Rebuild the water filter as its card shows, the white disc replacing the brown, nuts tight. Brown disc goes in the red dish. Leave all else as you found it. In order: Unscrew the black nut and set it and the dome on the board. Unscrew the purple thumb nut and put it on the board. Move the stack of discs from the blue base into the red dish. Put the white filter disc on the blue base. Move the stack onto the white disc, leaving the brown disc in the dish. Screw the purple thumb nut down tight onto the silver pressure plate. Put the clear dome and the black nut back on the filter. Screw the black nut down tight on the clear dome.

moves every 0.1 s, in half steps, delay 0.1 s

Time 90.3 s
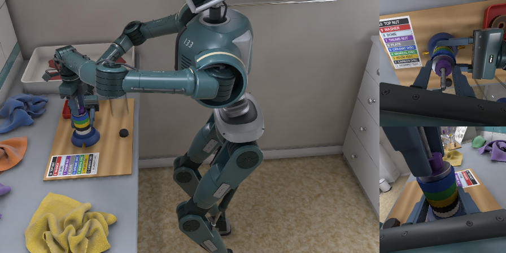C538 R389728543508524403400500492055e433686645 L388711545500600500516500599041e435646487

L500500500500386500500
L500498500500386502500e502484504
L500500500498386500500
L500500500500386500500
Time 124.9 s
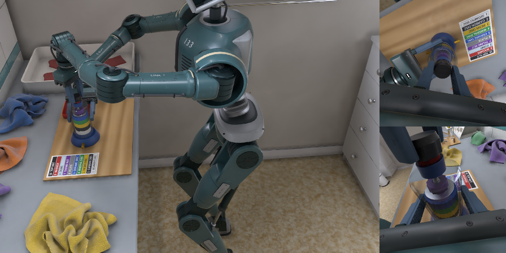C538 R389721542507534406400500492070e432680647 L389699544500600500448500414034e435648485

L496500500498408502500
L498500500498388500500
L500502500500388500500e500492502
L500502500500388500500
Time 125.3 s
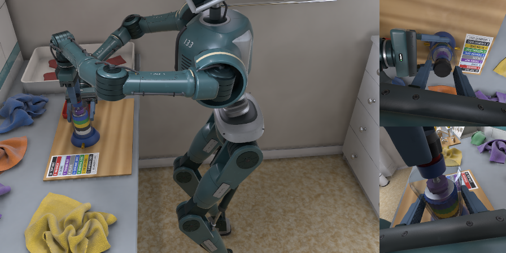C538 R389721542507534406400500492070e432680647 L388699544500600500508500400045e435647486

L500500500500388500500
L500500500500390500500e502490500
L500500500500390500500
L500500500498388500500
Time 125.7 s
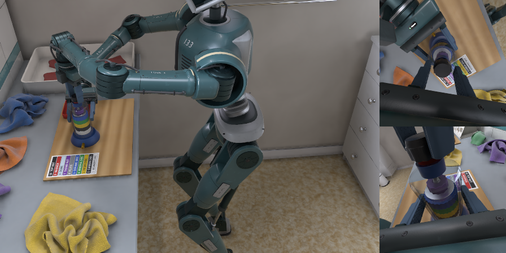C538 R389721542507534406400500492070e432680647 L388699544500600500578500437045e435645486

L500500500498388500500e502490502
L500500500500388500500
L500500500500388500500e502488502
L498502498500388500500
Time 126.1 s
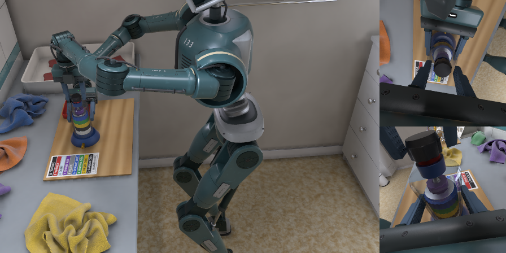C538 R389721542507534406400500492070e432680647 L388699544500600500599500514045e436643486

L498500500500388500500e502486504
L500500500500388500500
L500500500500388500500
L500500500500388500500e502486504
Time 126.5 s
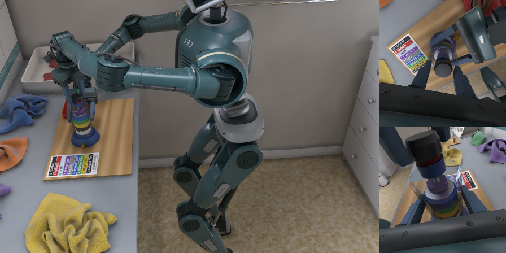C538 R389721542507534406400500492070e432680647 L388699544500600500558500582045e436641486

L500500498498388500500
L500500500500390500500
L500502500500390500500e502488504
L498500500500388500500
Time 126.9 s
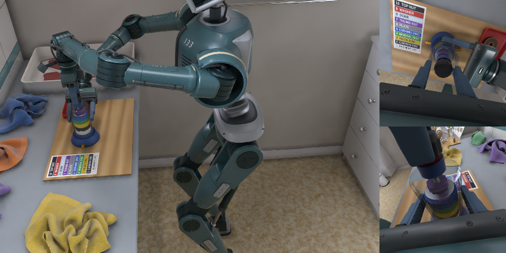C538 R389721542507534406400500492070e432680647 L388699544500600500480500598045e437638487

L498500500500388500500e505480508
L500500500500388500500
L500500500498398500460
L500500500500440500460
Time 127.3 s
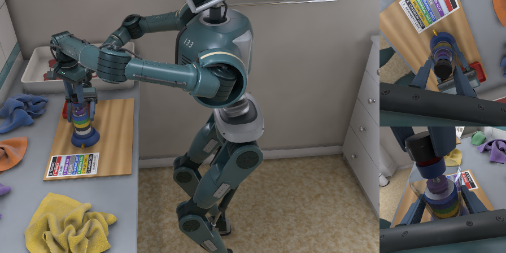C538 R389721542508534406400500492070e432680647 L388699544500600500415500553044e437635488

L500500500500494500460
L500500498500550500500
L500500498500588500500e498508496
L500500498500606500500
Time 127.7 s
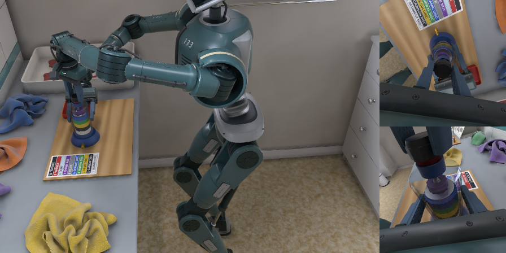C538 R389721542508534406400500492070e432680647 L388699544500600500419500559034e437635488

L500500498500612500500
L502500498500612500500e497514492
L502500498500610500500
L502500498500610498500e498512496
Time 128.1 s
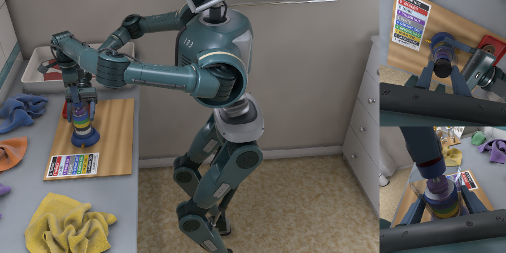C538 R389721542508534406400500492070e432679647 L388699544499600500486500599034e437638487

L502500498500612498500
L502500498500612498500e500508496
L502500498500610498500
L502500498500610498500
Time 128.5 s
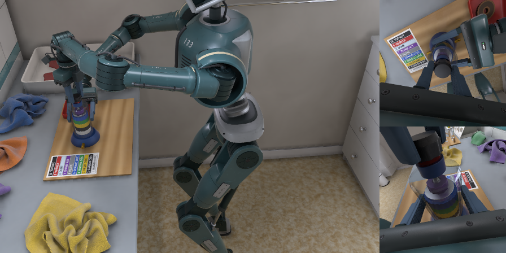C538 R389721542508534406400500492070e432679647 L388699545499600500562501579034e436640487

L502500496500610498500e498512496
L502500496500612498500
L502500496500610498500
L500500496500610498500e498506500
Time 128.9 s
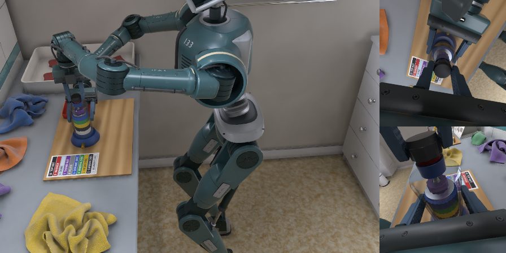C538 R389721542508534406400500492070e432680647 L388699545499600500599501511034e436643486

L500500496500610498500
L500500496500610498500
L500500496498612498500e498506502
L500500500500612500500
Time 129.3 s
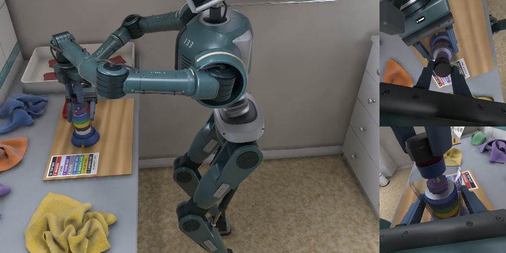C538 R389721542507534406400500492070e432680647 L388699544500600501578500437034e435645485

L502500500500606500500
L502500500500572500500
hold
hold
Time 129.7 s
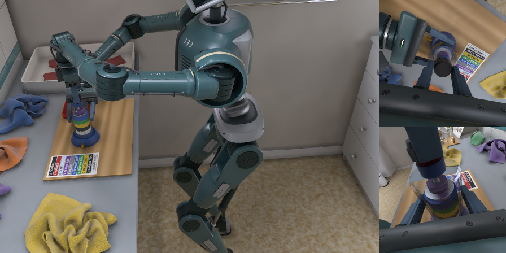C538 R389721542507534406400500493070e432680647 L388699544500600500530500405035e435647485

hold
R500506502500498500524 L502500498500504498527
hold
L500500500
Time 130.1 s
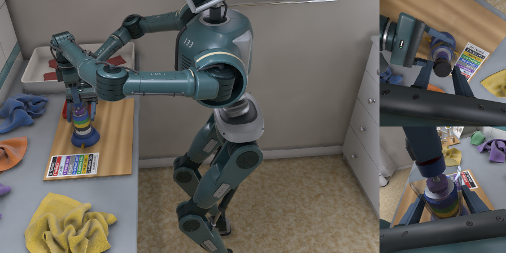C538 R389721542507534406400500493078e432680647 L388699544500600500529500404044e435647485

hold
R500498500
hold
R498496504 L500494500
R499492514 L500482500
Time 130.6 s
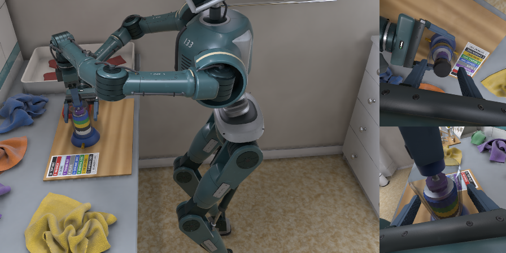C538 R389721542507534406400500492094e432680647 L388699544500600500528500404061e435647485

R498486526 L502464498
R497482538 L506450496e508472495
R494476553 L515448485e513466483
R495470565 L530458471
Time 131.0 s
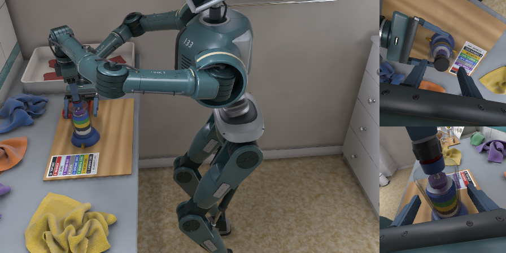C538 R388719547507534406400500492094e433678651 L389692544500600500528500404061e436643485

R494466571 L546470456
R494464571 L559476443
R495468565 L561480439
R495472557e517474531 L556482445
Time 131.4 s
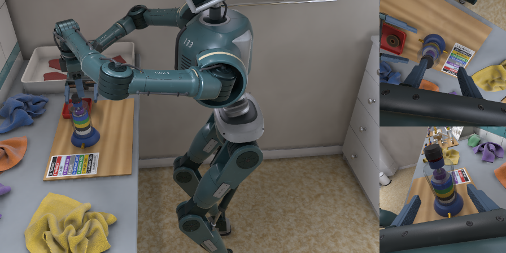C538 R387712562507534406400500492094e438674661 L398685535500600500528500404061e441639474

R496478547e514480523 L544486456
R497484534 L533490467
R500492520 L520494480
hold
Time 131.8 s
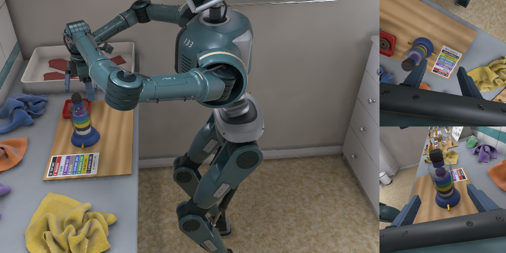C538 R387707572507534406400500492094e441670666 L408682525500600500528500404061e447638462

L502500500
hold
hold
hold
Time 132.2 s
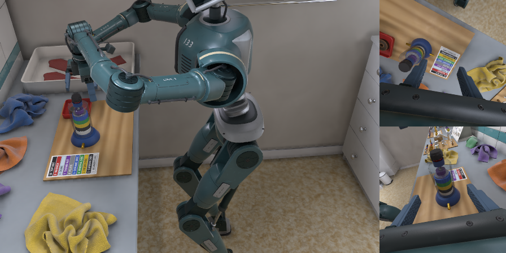C538 R387706573507534406400500492094e442670667 L409682524500600500528500404061e448638461

hold
hold
hold
hold
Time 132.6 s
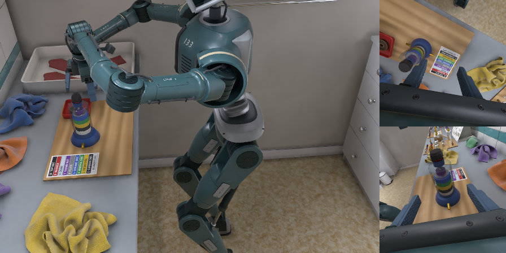C538 R387706573507534406400500492094e442670666 L409682524500600500528500404061e448638461

hold
hold
hold
hold
